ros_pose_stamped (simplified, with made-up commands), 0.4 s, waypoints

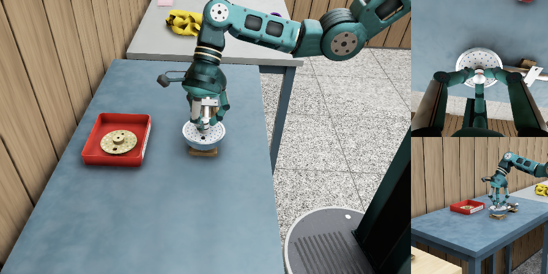R 583 -78 84, -1 0 -100, -55 -84 0, 21, tips 0 -20 151, 16 9 151, -16 9 151. Base. Camera 719 576 606, -16 -74 -65, -98 19 2
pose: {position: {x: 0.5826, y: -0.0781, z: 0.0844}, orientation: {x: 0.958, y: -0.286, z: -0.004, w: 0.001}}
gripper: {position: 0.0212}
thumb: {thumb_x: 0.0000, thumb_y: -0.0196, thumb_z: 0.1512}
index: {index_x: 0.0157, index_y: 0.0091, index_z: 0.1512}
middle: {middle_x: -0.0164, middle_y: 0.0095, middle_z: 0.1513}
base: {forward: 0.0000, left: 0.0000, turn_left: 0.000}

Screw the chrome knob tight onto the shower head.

pose: {position: {x: 0.5829, y: -0.0775, z: 0.0845}, orientation: {x: 0.811, y: -0.584, z: -0.003, w: -0.001}}
gripper: {position: 0.0063}
thumb: {thumb_x: 0.0000, thumb_y: -0.0185, thumb_z: 0.1507}
index: {index_x: 0.0141, index_y: 0.0080, index_z: 0.1502}
middle: {middle_x: -0.0145, middle_y: 0.0080, middle_z: 0.1504}
base: {forward: 0.0001, left: 0.0000, turn_left: -0.001}
